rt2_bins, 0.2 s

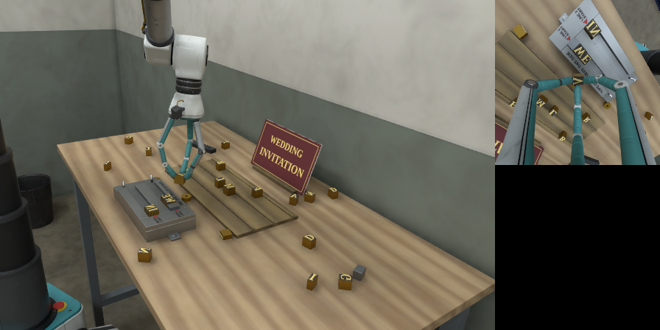R 222 -487 95, -11 4 -99, 12 99 3, 16, tips 0 -18 199, 16 10 200, -6 4 196. Base. Camera -489 -1112 529, 78 48 -40, 53 -85 3

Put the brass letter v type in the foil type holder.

0 94 135 126 138 127 193 253 128 128 128 128 128 128 128 128 128 128 128 128
